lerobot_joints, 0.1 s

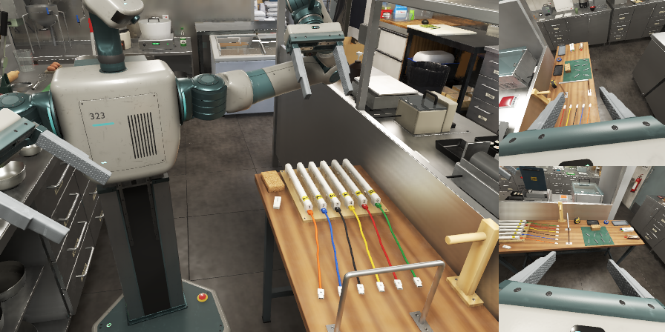R joints 75 37 -32 121 -88 87 14, 556 -80 439, 33 72 -61, 90 -43 -2, 128. L joints 76 98 -17 135 -72 89 36, 381 437 493, 74 -10 -66, -15 -99 -1, 86. Torso joints 739. Camera 1050 -8 745, -81 31 -49, 36 93 0
{"right_j1.pos": 75.2, "right_j2.pos": 36.9, "right_j3.pos": -31.7, "right_j4.pos": 120.7, "right_j5.pos": -88.1, "right_j6.pos": 87.0, "right_j7.pos": 14.5, "right_grip.pos": 100, "left_j1.pos": 76.5, "left_j2.pos": 98.4, "left_j3.pos": -16.6, "left_j4.pos": 135.1, "left_j5.pos": -71.9, "left_j6.pos": 89.1, "left_j7.pos": 36.0, "left_grip.pos": 67, "t1.pos": 739.4}

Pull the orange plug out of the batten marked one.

{"right_j1.pos": 75.2, "right_j2.pos": 36.9, "right_j3.pos": -31.7, "right_j4.pos": 120.8, "right_j5.pos": -88.0, "right_j6.pos": 87.0, "right_j7.pos": 14.5, "right_grip.pos": 100, "left_j1.pos": 76.7, "left_j2.pos": 103.9, "left_j3.pos": -24.5, "left_j4.pos": 136.2, "left_j5.pos": -69.1, "left_j6.pos": 86.9, "left_j7.pos": 31.5, "left_grip.pos": 36, "t1.pos": 739.4}
